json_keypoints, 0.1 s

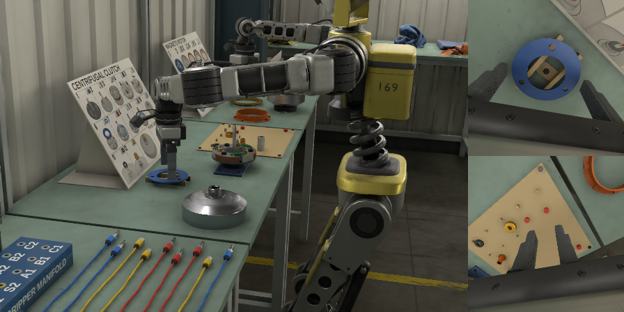R 412 -398 137, 0 1 -100, -34 -94 -1, 28. L 467 157 34, 0 0 -100, 50 -86 0, 110. Base. Camera -89 1574 560, 25 -92 -31, -96 -27 3
{"right": {"points": [411.1, -398.2, 257.5, 419.6, -375.0, 137.6, 403.5, -420.0, 137.3]}, "left": {"points": [467.0, 157.2, 154.3, 499.5, 101.4, 34.2, 434.2, 213.5, 34.5]}, "base": [0.0, 0.0, 0.000]}

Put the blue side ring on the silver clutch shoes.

{"right": {"points": [411.0, -397.8, 257.6, 419.5, -374.7, 137.8, 403.5, -419.7, 137.5]}, "left": {"points": [467.0, 157.2, 148.3, 499.5, 101.3, 28.2, 434.2, 213.5, 28.5]}}
